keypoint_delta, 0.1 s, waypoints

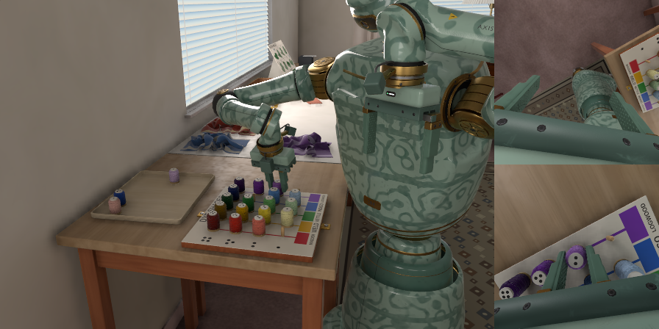R 70 480 1126, 15 95 26, 86 0 -51, 29. L 240 248 696, 0 100 0, -51 0 86, 110. Base. Camera 524, -1 35 94, 100 3 0

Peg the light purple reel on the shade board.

R501500500486500506509500493 L500500499
